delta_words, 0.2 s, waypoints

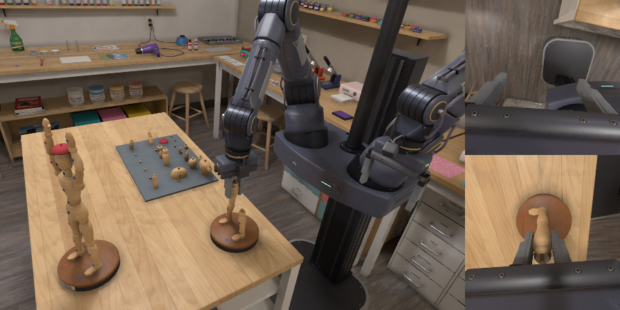R 43 560 719, 0 100 0, 86 0 51, 26. L 402 442 604, 0 100 0, -60 0 80, 110. Base. Camera 707, 4 52 85, 100 -7 0

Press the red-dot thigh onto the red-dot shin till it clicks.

R down 3 away 2 tipaway 0 close 26 L left 1 B500500500
